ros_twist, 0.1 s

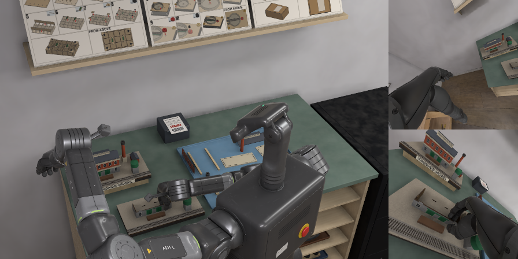R 464 -25 52, 10 -4 -99, 90 -43 11, 14, tips 15 32 124, 24 61 125, 7 61 125, -10 40 63, -21 39 57. L 382 396 501, 0 0 -100, -100 0 0, 96, tips 15 12 123, 21 -106 124, 4 -106 125, -13 -107 122, -28 -104 102. Base. Camera -587 888 1454, 56 -57 -60, -71 -71 1

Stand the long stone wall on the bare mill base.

right_twist: {linear: {x: -0.008, y: -0.034, z: 0.132}, angular: {x: 0.00, y: 0.00, z: 0.09}}
right_gripper: {position: 0.014}
right_thumb: {thumb_x: 0.000, thumb_y: 0.000, thumb_z: 0.000}
right_index: {index_x: 0.000, index_y: 0.000, index_z: 0.000}
right_middle: {middle_x: 0.000, middle_y: 0.000, middle_z: 0.000}
right_ring: {ring_x: 0.000, ring_y: 0.000, ring_z: 0.000}
right_little: {little_x: -0.003, little_y: -0.001, little_z: 0.016}
left_twist: {linear: {x: 0.000, y: 0.000, z: 0.000}, angular: {x: 0.00, y: 0.00, z: 0.00}}
left_gripper: {position: 0.096}
left_thumb: {thumb_x: 0.000, thumb_y: 0.000, thumb_z: 0.000}
left_index: {index_x: 0.000, index_y: 0.000, index_z: 0.000}
left_middle: {middle_x: 0.000, middle_y: 0.000, middle_z: 0.000}
left_ring: {ring_x: 0.000, ring_y: 0.000, ring_z: 0.000}
left_little: {little_x: 0.000, little_y: 0.000, little_z: 0.000}
cmd_vel: {linear: {x: 0.000, y: 0.000}, angular: {z: 0.00}}
